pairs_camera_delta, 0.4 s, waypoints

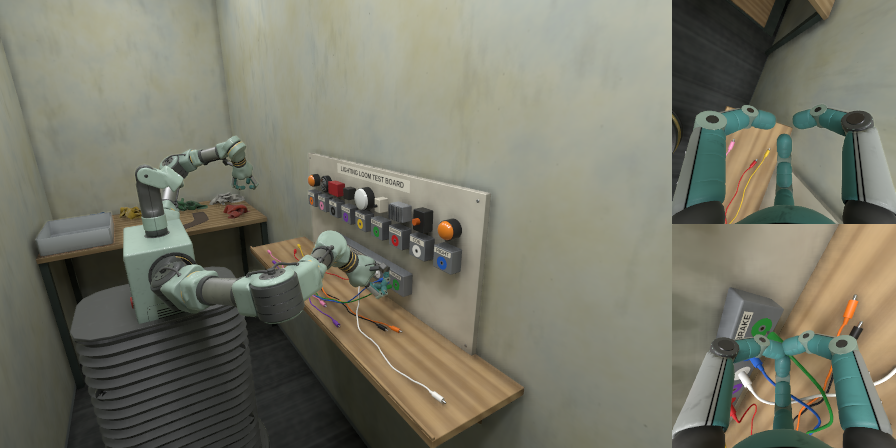R 144 191 1115, 68 53 50, -60 80 -4, 2, tips 0 -6 131, 9 1 132, -10 4 133. L -400 -169 1702, 4 59 81, -1 -81 59, 22, tips 0 19 133, 16 -10 133, -17 -9 133. Base. Camera 640, -4 -95 -31

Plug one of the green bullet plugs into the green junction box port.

R: position x=+3 y=-3 z=+4 grip=-2 thumb thumb_x=+0 thumb_y=+5 thumb_z=-3 index index_x=-13 index_y=-4 index_z=-8 middle middle_x=+12 middle_y=-5 middle_z=-8 | L: position x=+0 y=+0 z=+0 rotation rx=-0.1 ry=+0.0 rz=+0.0 grip=-1 thumb thumb_x=+0 thumb_y=+0 thumb_z=+0 index index_x=+0 index_y=+0 index_z=+0 middle middle_x=+0 middle_y=+0 middle_z=+0
